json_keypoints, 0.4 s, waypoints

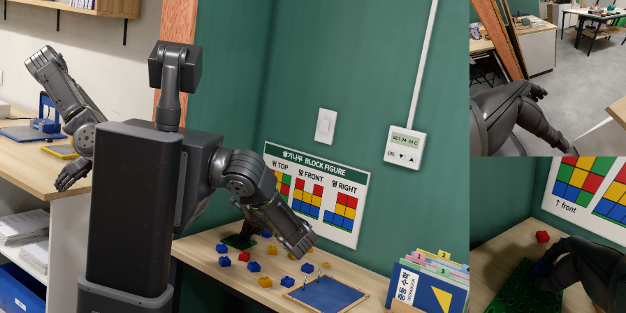R 591 -117 25, 14 36 -92, 94 -35 0, 30, tips 13 17 105, 21 60 106, 7 60 105, -9 35 48, -18 34 43. L 290 415 196, 42 40 -82, 85 -48 21, 81, tips 13 10 103, 18 -89 104, 3 -89 105, -11 -90 102, -24 -88 86. Base. Camera -1241 -542 790, 93 26 -25, 29 -95 12
{"right": {"points": [574.7, -160.4, 135.2, 567.7, -108.4, 24.4, 614.7, -125.9, 24.6], "thumb": [13.2, 17.1, 104.7], "index": [20.7, 59.7, 105.7], "middle": [6.6, 60.0, 105.2], "ring": [-8.7, 34.5, 47.8], "little": [-17.9, 34.4, 43.4]}, "left": {"points": [239.5, 367.5, 294.0, 332.8, 391.1, 206.4, 246.9, 439.3, 185.7], "thumb": [12.6, 10.3, 103.3], "index": [17.8, -89.0, 104.3], "middle": [3.3, -89.5, 105.3], "ring": [-10.6, -90.1, 102.1], "little": [-23.6, -87.9, 85.7]}, "base": [0.0, 0.0, 0.000]}

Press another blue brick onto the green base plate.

{"right": {"points": [587.4, -168.2, 161.3, 571.1, -113.6, 50.4, 635.0, -136.1, 50.6], "thumb": [13.2, 8.9, 104.7], "index": [20.2, 68.5, 105.7], "middle": [6.1, 69.3, 105.3], "ring": [-8.7, 34.0, 50.3], "little": [-18.0, 33.4, 47.4]}, "left": {"points": [239.1, 367.8, 294.1, 332.5, 391.2, 206.5, 246.6, 439.4, 185.7]}, "base": [-0.1, -0.1, 0.000]}
